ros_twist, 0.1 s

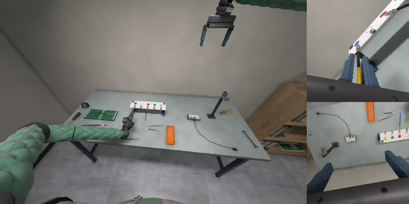R 800 -296 742, 0 0 -100, 0 100 0, 110. L 800 244 121, 99 -13 5, -2 -48 -88, 16. Camera 149 4 881, 74 3 -67, 4 -100 0

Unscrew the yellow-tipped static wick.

right_twist: {linear: {x: 0.000, y: 0.000, z: 0.000}, angular: {x: 0.00, y: 0.00, z: 0.00}}
right_gripper: {position: 0.110}
left_twist: {linear: {x: 0.005, y: 0.002, z: 0.003}, angular: {x: 0.10, y: 0.02, z: 0.01}}
left_gripper: {position: 0.000}
